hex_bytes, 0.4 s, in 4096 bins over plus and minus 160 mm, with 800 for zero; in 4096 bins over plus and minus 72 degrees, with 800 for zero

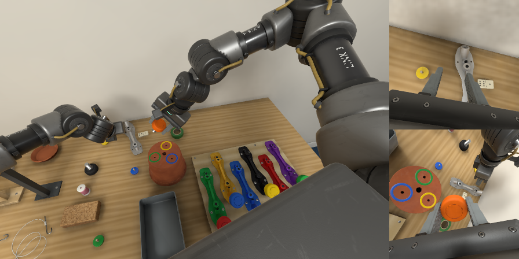R -126 434 391, -57 82 9, -73 -55 40, 47. L -345 566 479, -16 77 62, 97 0 25, 46. Base. Camera 625, 0 76 65, 100 0 0

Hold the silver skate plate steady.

767817838830846805ACE8348B38658527FF79E95A800800800
